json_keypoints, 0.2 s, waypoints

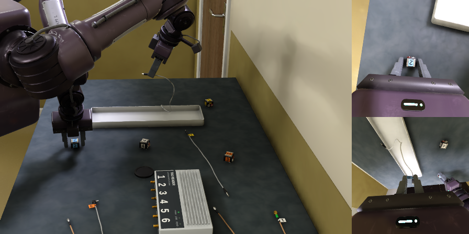R 601 -20 202, -10 42 -90, -87 -48 -13, 17. L 350 71 20, 22 29 -93, 79 -61 0, 38. Base. Camera -409 -957 734, 69 57 -45, 65 -76 2
{"right": {"points": [612.9, -71.2, 309.9, 617.4, -11.6, 204.2, 585.4, -29.4, 199.2]}, "left": {"points": [323.3, 36.0, 131.9, 373.2, 53.1, 20.3, 327.2, 88.8, 20.4]}, "base": [0.0, 0.0, 0.000]}

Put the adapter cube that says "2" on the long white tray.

{"right": {"points": [612.7, -71.3, 310.0, 610.1, -15.6, 203.2, 592.4, -25.5, 200.5]}, "left": {"points": [323.9, 35.6, 130.6, 373.7, 52.7, 18.9, 327.6, 88.4, 19.0]}, "base": [0.1, 0.1, 0.000]}
